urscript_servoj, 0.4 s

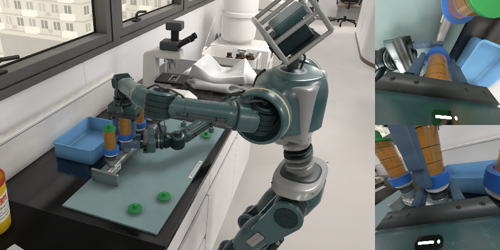R joints 56 -14 -90 57 -45 -39 -75, 565 262 949, 81 58 0, 58 -81 2, 49. L joints 102 39 -108 74 -77 83 139, 561 261 987, 0 -1 -100, 96 29 0, 59. Torso joints 402. Base. Camera -269 1227 1662, 44 -77 -45, -86 -51 3
servoj([0.9860, -0.2419, -1.5658, 0.9911, -0.7834, -0.6820, -1.3059]) # right
rq_move(141) # right
servoj([1.7889, 0.6801, -1.8829, 1.2916, -1.3497, 1.4413, 2.4316]) # left
rq_move(119) # left
set_torso([0.402])
set_base([0.000, 0.000, 0.0000])

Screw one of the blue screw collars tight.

servoj([0.9873, -0.2411, -1.5644, 0.9916, -0.7815, -0.6818, -1.3057]) # right
rq_move(164) # right
servoj([1.7624, 0.6880, -1.8314, 1.2943, -1.3839, 1.4711, 1.5466]) # left
rq_move(133) # left
set_base([0.000, 0.000, -0.0002])
